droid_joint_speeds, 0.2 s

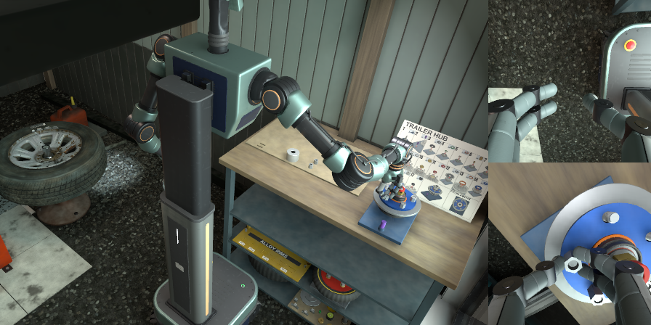R joints -4 59 85 58 -78 23, 415 -574 983, 8 -4 -100, 88 -46 8, 10, tips 0 -13 145, 12 12 146, -12 16 146. L joints -32 8 72 0 -41 89, 105 330 659, -2 12 -99, -8 -99 -12, 30, tips 0 24 145, 12 -23 147, -12 -23 147. Torso joints 886. Base. Camera -888 -794 2028, 64 45 -62, 61 -79 6

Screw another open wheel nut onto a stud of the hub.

[0.20, -0.19, -0.01, -0.35, -0.33, 2.11, 1.00, 0.000, 0.000, 0.000, 0.000, 0.000, 0.000, 0.000, 0.000, 0.000, 0.00, 0.00, 0.00, 0.00, 0.00, 0.00, 0.76, 0.000, 0.000, 0.000, 0.000, 0.000, 0.000, 0.000, 0.000, 0.000, 0.000, 0.000, 0.000, 0.00]
